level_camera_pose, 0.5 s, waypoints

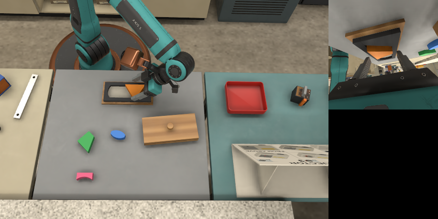R -77 1009 580, -72 70 0, 0 1 -100, 74. Camera 1050, 3 90 44, 100 -3 0
R481752395428570500500501400074

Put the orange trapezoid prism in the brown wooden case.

R481754395428570500500501400034
